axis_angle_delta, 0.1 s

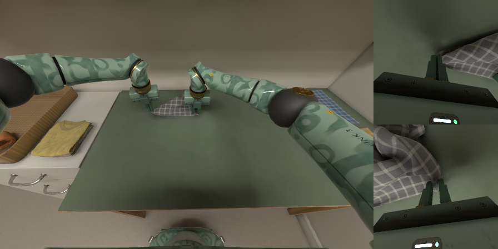R 647 -44 815, 14 1 -99, 1 -100 -1, 16. L 638 176 842, 12 1 -99, 16 -99 1, 2. Base. Head 0 50. Camera 193 0 1253, 64 0 -77, 0 -100 0

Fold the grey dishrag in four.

right position: 0.1 0.0 -0.4; rotation: 1.00 0.08 -0.01 0.5; gripper: 1.0
left position: 0.0 0.0 0.0; gripper: 0.0
base: 0.0 0.0 0.0
